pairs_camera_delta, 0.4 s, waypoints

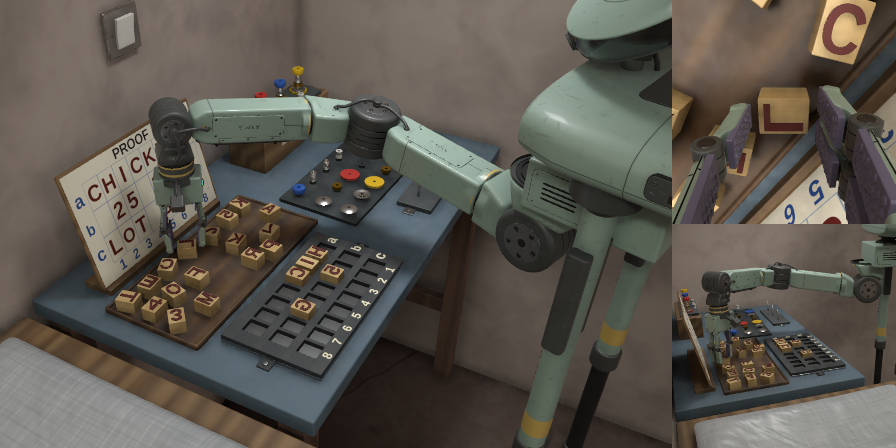R -287 26 1343, -2 81 58, -99 8 -14, 46. Base. Camera 852, 2 -82 -58

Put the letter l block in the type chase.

position x=+0 y=+8 z=+6 rotation rx=-0.1 ry=-0.6 rz=-0.4 grip=-17 | base forward=+0 left=+0 turn_left=+0.0
